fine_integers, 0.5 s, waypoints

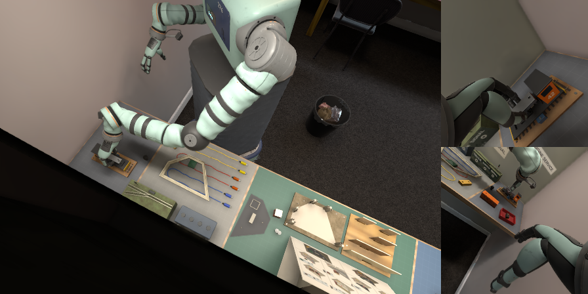R 283 -182 123, 0 0 -100, 90 43 0, 81, tips 13 -10 103, 18 89 104, 3 90 105. L 569 134 60, 0 0 -100, -78 -63 0, 18, tips 13 -22 105, 18 -52 106, 3 -52 105. Base. Camera 370 576 932, -21 -34 -92, -91 41 6
28300,-18217,12259,-16810,-26533,-11,8060,1262,-1036,10329,1783,8900,10427,339,8964,10528,56929,13436,6033,28344,-13470,47,1777,1338,-2210,10456,1801,-5246,10555,297,-5248,10526,0,0,0

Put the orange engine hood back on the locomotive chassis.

28296,-18214,12271,-16818,-26544,-9,8060,1258,-1031,10331,1784,8896,10429,337,8961,10529,56892,13461,7390,28343,-13468,43,3184,1329,-1709,10454,1803,-6095,10542,296,-6105,10517,-6,4,0
